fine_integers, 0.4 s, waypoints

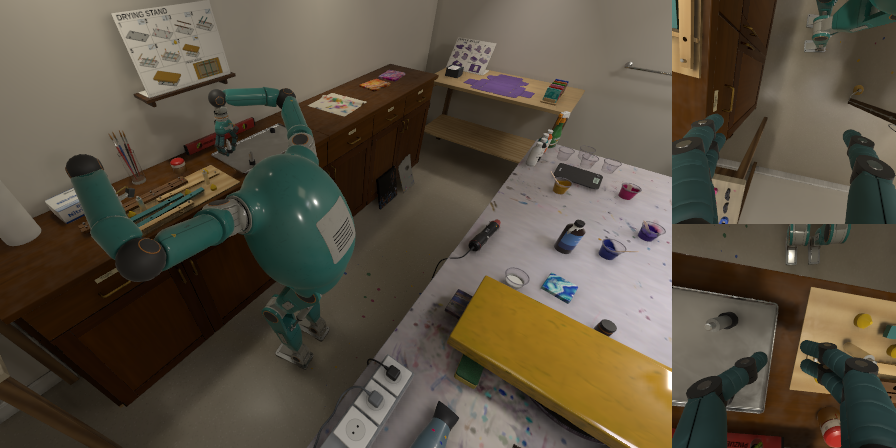R 465 -213 262, -1 3 -100, 0 100 3, 36, tips 0 -27 146, 12 26 147, -12 26 146. L 276 424 343, 1 0 -100, -100 0 -1, 126, tips 0 75 145, 12 -74 146, -12 -74 147. Base. Camera -571 744 1007, 33 -66 -67, -89 -46 0
46488,-21326,26159,-28,-31262,-458,3554,0,-2688,14550,1152,2582,14691,-1152,2569,14646,27640,42438,34277,-22140,22202,-99,12610,0,7518,14545,1151,-7366,14636,-1152,-7404,14655,0,0,0

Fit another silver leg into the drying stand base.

50474,-7892,25373,-37,-31395,38,3514,0,-2654,14542,1151,2594,14686,-1151,2629,14640,27631,42448,34299,-22142,22201,-119,12610,0,7514,14545,1151,-7404,14655,-1151,-7404,14655,-2,-8,-2
